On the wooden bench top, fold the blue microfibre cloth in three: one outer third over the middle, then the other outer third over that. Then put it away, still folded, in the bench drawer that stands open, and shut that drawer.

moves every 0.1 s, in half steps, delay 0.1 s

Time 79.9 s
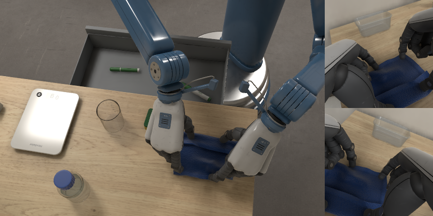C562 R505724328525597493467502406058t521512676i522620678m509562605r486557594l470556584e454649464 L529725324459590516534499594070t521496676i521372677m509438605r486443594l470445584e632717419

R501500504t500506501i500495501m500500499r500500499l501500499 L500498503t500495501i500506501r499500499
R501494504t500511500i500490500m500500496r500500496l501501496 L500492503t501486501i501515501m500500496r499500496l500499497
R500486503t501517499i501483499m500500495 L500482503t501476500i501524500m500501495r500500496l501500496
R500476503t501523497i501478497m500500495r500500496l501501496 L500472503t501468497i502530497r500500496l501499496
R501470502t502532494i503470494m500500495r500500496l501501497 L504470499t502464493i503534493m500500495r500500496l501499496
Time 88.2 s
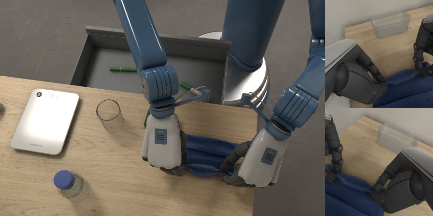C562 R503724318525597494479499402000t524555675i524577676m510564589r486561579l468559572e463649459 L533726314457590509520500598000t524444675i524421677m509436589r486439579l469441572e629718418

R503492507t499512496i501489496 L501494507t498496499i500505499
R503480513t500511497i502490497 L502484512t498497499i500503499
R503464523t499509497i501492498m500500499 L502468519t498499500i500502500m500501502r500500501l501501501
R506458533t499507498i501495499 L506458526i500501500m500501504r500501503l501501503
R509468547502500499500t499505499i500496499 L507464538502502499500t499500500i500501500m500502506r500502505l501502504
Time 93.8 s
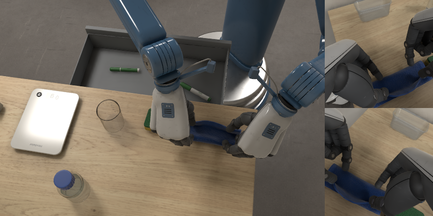C562 R510717344528595515484520403010t521544677i522589678m509562605r486558594l470555585e450643465 L537718339463587531530479593010t521456676i522411678m509438606r486443594l469445584e636715416

R510468528473508504500t500492500i499508500 L500468528471486505500t500508500i499492500
R510472510478506505500t500490500i499511500 L494474512475488504500t500511500i499489500
R510488497484504503500t500489500i499512500 L493488501484492503500t500511500i500488500
R508498494t501489500i500511500 L493496495493496503500t500511500i500488500
R503498497t500489500i500511500 Lt500511500i500489500
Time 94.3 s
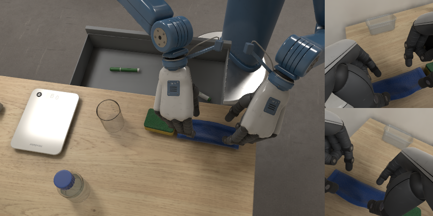C562 R512712346525597494479500402029t521532677i521602678m509562605r486558594l470555585e440644473 L536713342458590509521500598030t521469676i521398678m509438606r486443594l469445584e637719432

Rt500488500i500511500 Lt500512500i500489500
Rt500488500i500511500 Lt500512500i500489500
Rt500491500i500509500
hold
L501496504t500502500
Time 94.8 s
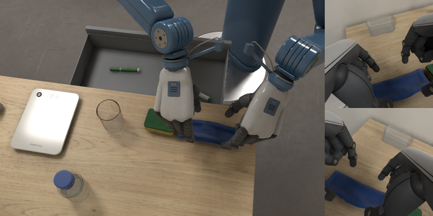C562 R512712346526596495479500402053t521515677i521618678m509562605r486558594l470555585e440644473 L536713342457590509521500598054t521485676i521382678m509438606r486443594l469445584e636719433

R501498504t500499500 L502496506
hold
hold
R500496503
hold
R500502503e506514501 L500504503
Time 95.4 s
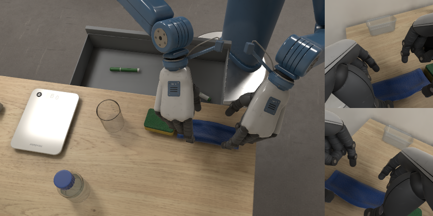C562 R512712346526596495479500402055t521514677i521619678m509562605r486558594l470555585e440644473 L536713342457590509521500598055t521486676i521382678m509438606r486443594l469445584e636719433

R502514506498502501500e510528502 L501514502499502498500
R502528506e515546506 L501528502500504497500
R505540506e518552506 L501538502
R503540503500502500500e517542505 L501540502500502500500
R501532502 L503534503
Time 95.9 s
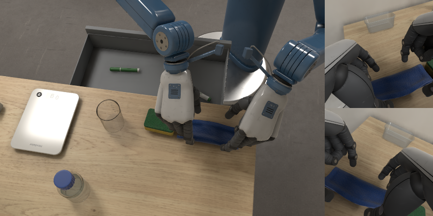C562 R512717346525597494478500402055t521514677i521619678m509562605r486558594l470555585e442652475 L536719342458590510523500597055t521486676i521381678m509438606r486443594l469445584e637719435

R500520503 L503520503
L501508504
hold
hold
Rt500503500i500496500 Lt500495500i500504500
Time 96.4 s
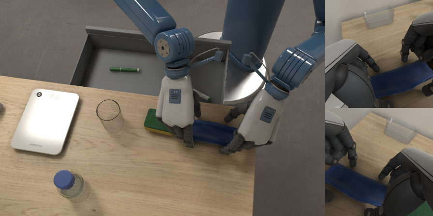C562 R512723346525597494477500403055t521514677i521619678m509562605r486558594l470555585e443655475 L536724342458590510523500597055t521486676i521381678m509438606r486443594l469445584e638719439

Rt500507500i500493500 Lt500492500i500507500
Rt500510500i500490500 Lt500489500i500510500
Rt500511500i500489500 Lt500489500i500511500
Rt500510500i500489500 Lt500490500i500511500
Rt500510500i500489500 Lt500491500i500511500
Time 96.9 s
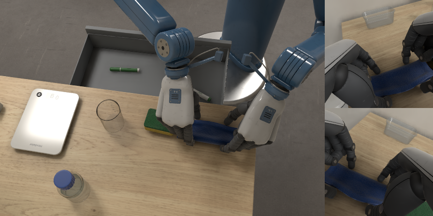C562 R512723346525597494477500403041t521523677i521609678m509562605r486558594l470555585e443655475 L536724342458590510523500597040t521476676i521392678m509438606r486443594l469445584e638719439

Rt500510500i500489500 Lt500491500i500511500
Rt500510500i500489500 Lt500491500i500511500
Rt500511500i500488500 Lt500490500i500512500
Rt500511500i500495500 Lt500490500i500505500
Rt500504500i500495500 Lt500491500i500505500
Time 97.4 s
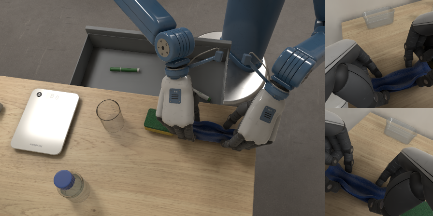C562 R512723346525597494477500403017t521539677i522592678m509562605r486558594l470555585e443655475 L536724342458590510523500597017t521462677i522409678m509438606r486443594l469445584e638719439

Rt500504500i500497500 Lt500499499i500504499m500500499
Rt500503499i500496499 Lt500497498i501509498m500500497r500500497l501500498
Rt500508498i501492498m500500497r500500497l500501498 Lt501493498i502513497m500501495r500500496l501499496
Rt501511497i502489497m500499495r500500496l501500496 Lm500500495r500500496
Rr500500496l501501496 Lm500500495r500500496l501499496
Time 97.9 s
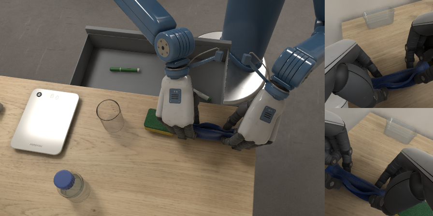C562 R512723346525597494477500403006t522547676i522585677m509562605r486558593l470556584e443655475 L536724342458590510523500597004t522454675i523418677m509438603r486443591l470444582e638719439

Rm500500495r500500496l501501496 Lt500495499m500500495r500500496l501499497
Rm500500495r500500496l501501496 Lt500494499i501505499m500500496r500499496l501499497
Rr500500496 Li501506499m500500496r500499496l500499497
Rt500505499i500496499m500500496r500501496l500501497 Lm500500496r500499496l500499497
Rm500500496r500501496l500501497 Lt500493498i501507498m500500496r500499496l500499497
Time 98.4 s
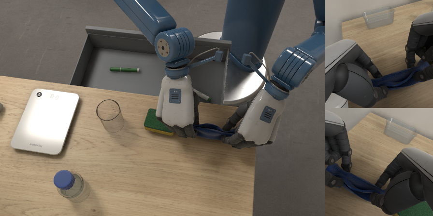C562 R512723346525597494477500403000t522551675i523580676m509562597r486557586l470557578e443655475 L536724342458590510523500597001t522451676i523421677m509438596r486442585l470442577e638719439

Rt500506499i501495499m500500496r499501496l500501497 Lt500492498i501508498m500500496r499499496l500499497
Rm500500496r499501496l500501497 Lm500499497r499499497l500499497
R501494504i501494498m500501497 L500494503m500499497r499498498
R501482504t500507498m500501497r500502498l500501498e505486496 L500482503t500492498m500498498e493488498
R500466503m500502498e505468496 L501466502t500491498i501508497r500498499e494470499
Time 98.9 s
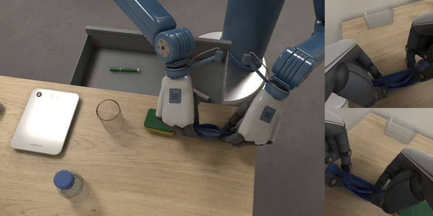C562 R512722346525597494477500403000t522552676i523580677m510562591r486559581l469559573e443655475 L536724342458590510523500597001t522451676i523422678m510437590r486441580l469441573e638719439

R500450503r500502499e505454496 L501450502e496456495
R501442504e503450495 L501442504t500492498e498454488
R501444502e503452495 L500444503i501507498e497456490
R501450502e503454495 L500452503t500493498e497456493
R500454503e505456496 L501454502e498456494
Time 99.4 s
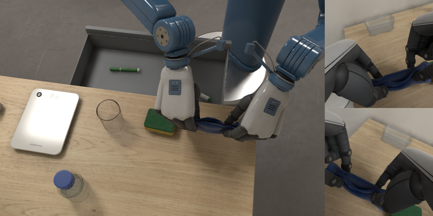C562 R512711346525597494477500403000t522552676i523580677m510564589r486561580l469559572e443644475 L536712342458590510523500597001t522451676i523422678m510436589r486439579l469441572e637709438

R500454503e503456497 L501454502i501507498e499456496
R500454503e505458496 L500454503t500494499i501506498e497456497
R501462504e506462498 L501464504t500495499i501505498m499501501r500500501l500500501e498458501
R501478504e507474497 L501478504t500496499i501504499m499501503r500500502l501501502e498470504
Lt500497499m500501504r500501503l501501503
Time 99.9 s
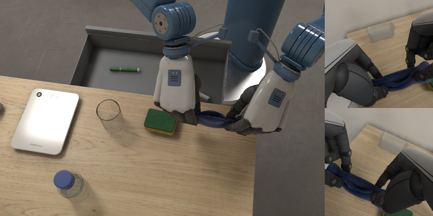C562 R512699346525597494477500403000t522552676i523580677m510564589r486561580l469559572e443633475 L536701342458590510523500597001t522451676i523421678m510436589r486439580l469441572e637697439

Li500503499m500501504r500501503l501501503
Lt500497500m500501504r500501503l501501503
Lt500498500m500501504r500501504l501501503
Lm500500504l501501503
R498498510 L498498510m500500503r500501503
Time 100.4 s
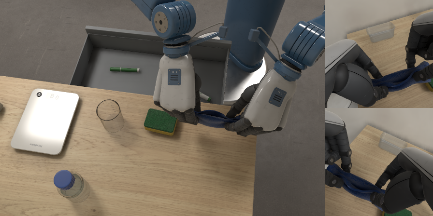C562 R512699346525597494477500403000t522552676i523580677m510564589r486561580l469559572e443632475 L536701342458590510523500597001t522452677i523420678m509438595r486441585l470443577e637696439

R494500518 L494500518i501502500m500500503l500501502
R485506535503498500500 L485504535503500500500i500502500m500500503r500501502l500501502
R476512556504498499500 L476510556504498499500r500501502
R465516574506498498500 L466516576504498499500m500500502r500501502l501500502
R458520588507498497500 L458520591507498499500m500500502r500500502e502502534
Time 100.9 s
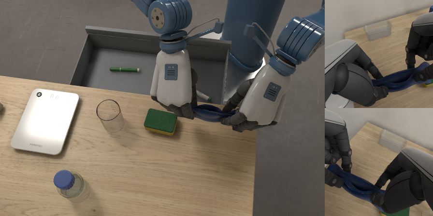C562 R509701353525597495478501403000t522552676i523580677m510564589r486561580l469559572e438632480 L533702348458590512522498597002t522452677i523420679m509438600r486442589l469444580e636697444

R453520595509498498500 L451522596507498499500l501500502e510496522
R449522593510498497500 L449522593509498498500r500500501e515494506
R443522589510496497500 L446520590509500498500m500500501r500500501l500500501e501500502
R438522586510496497500 L441520586509500498500e484508503
R433518582510496497500 L431518584510498500500e477510488
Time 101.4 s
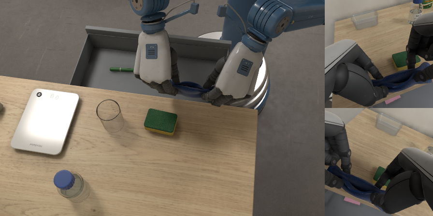C562 R496707376527596501479507402000t522552676i523579677m510564589r486561580l469559572e424633499 L521708372459590516520492598002t522452677i523420679m509438602r486442591l470444582e637697452

R426516577510496497500 L425516579510498500500e468514480
R420514572510498500500 L422514573509500498500m500500501e456518471
R415512566510498500500 L419512568509500498500r500500501e439522475
R414516562510496497500 L415516563508500501500e439520462
R416528558510496497500i501494499 L414526559510500500500e438518465
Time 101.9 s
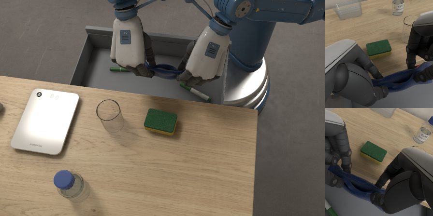C562 R477712396528596509481515403000t522552676i523579676m510564589r486561580l469559572e413630518 L501713392460589521518485597002t522452677i523420679m509438603r486442592l470444583e627701449

R426550549504498499500 L426548549504500499500e457512481
R442570539493498501500 L443570541494500502500e487502490
R466590528487500503500t500507498i501494498 L466590528487500503500e518496493
R484600515483500504500 L486600514484500505500e531492506
R498602504483500504500t500506498i500495498 L498602504484500505500e532490520
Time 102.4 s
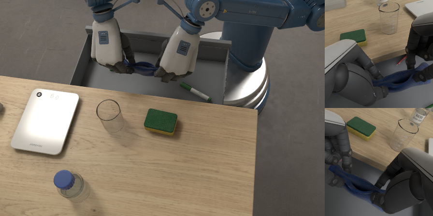C562 R459727407528596509483514402000t522552676i523579677m510564589r486561580l469559572e410634532 L483728404460590520517486598001t522452677i523420679m509438604r486442592l470444583e621703445

R501600502483502504500i500495499 L504602499484500505500e525494528
R503584500484502503500 L504586499485500504500t500499500e516496526
R501568502488502502500 L504570499490498503500e508498519
R502550499t500506499 L504554499494498502500
R503544500497500503500t500504499i501496499 L504548499
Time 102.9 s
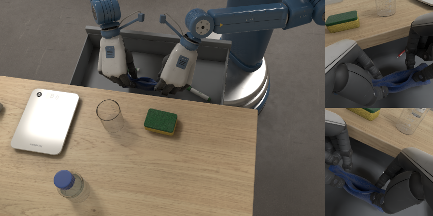C562 R459751407526596497483502401000t522552676i523579678m510564589r486561580l469559572e417649537 L482752404457590509518499598002t522452677i523420679m509438604r486442592l470444583e626701450

R503538500497500503500t500503499i501498499m499499502r500500501l501499502 L504540499498500501500
R503530500t499502500m499499504r500499503l501499503 L503530500
R501518502t500501500i500499500m500499506r500499504l501498504 L503518500
Rm500500503l501499502
Rt499497500i499502500m500499504r500499503l501499502 Lt500502500i500498500l500500501
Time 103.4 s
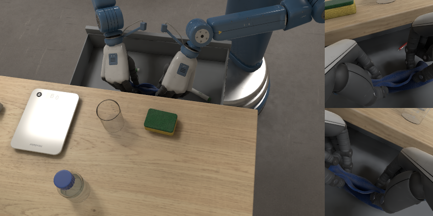C562 R459761407526597496483500401000t522552676i523580678m509563593r486560583l470558575e421655536 L483761404457590508518500598002t522452677i523420679m509438604r486442592l470444583e626701452

Rt499485501i498516501m500499507r500499503l501499505 Lt500513500i499485501m500500501r499500501
Rt500472501i499524501m500500506r500496506l500499505 Lt499524500i499478500m499500502l500500502
Rt500472500i499526500m500501506r500496506 Lt500525499i499474499r500501501
Ri499520499m500500503r500498505l500500502 Li499479499
Rm500500503l500500502 L501498502
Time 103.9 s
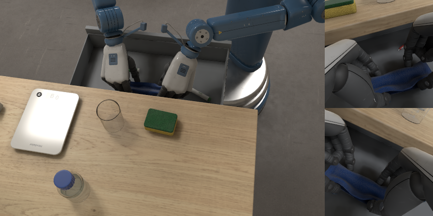C562 R459761407525597495483500401034t521527677i522602679m509562601r486556590l470556581e421655537 L483762404457590507517500598033t521473677i522400679m509438605r486443593l469444585e626701452

Ri500505500m500499503r500501502l500500502 Lt500502500
Rr500501502l500500502
R503498500
Rl501499502
hold
